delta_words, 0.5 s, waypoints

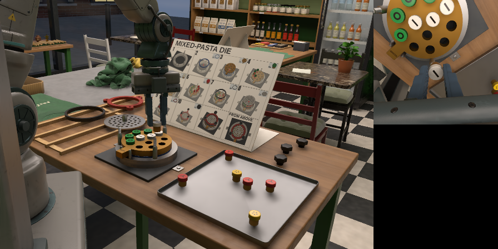R -65 312 824, 4 99 -10, 95 0 31, 22. Base. Camera 437, 1 36 93, 100 -3 0

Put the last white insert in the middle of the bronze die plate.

R left 24 down 41 away 34 tipnear 1 ccw 4 close 22 B500500500
